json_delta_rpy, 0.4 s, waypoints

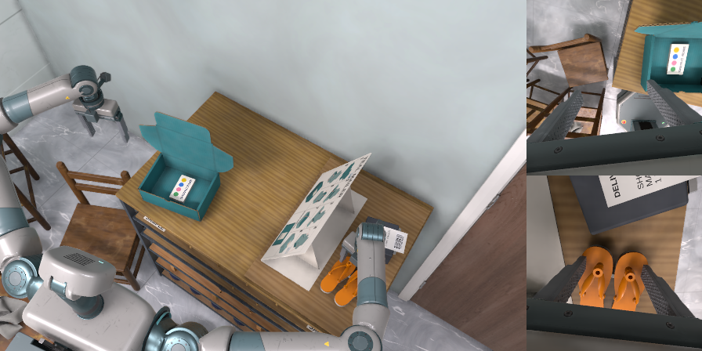R 549 -582 44, 0 0 -100, -38 -93 0, 95. L 581 324 268, 0 0 -100, 19 -98 0, 110. Base. Camera -100 -523 1544, 49 21 -85, 39 -92 0

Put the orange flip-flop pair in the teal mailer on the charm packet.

{"right": {"position": {"x": 0.0, "y": 0.0, "z": -2.0}, "rotation": {"roll": -0.4, "pitch": -0.9, "yaw": 0.3}, "grip": 0.43}, "left": {"position": {"x": -0.4, "y": 0.8, "z": -0.1}, "rotation": {"roll": -0.1, "pitch": -0.2, "yaw": 0.6}}, "base": {"forward": 0.0, "left": -0.2, "turn_left": 0.0}}
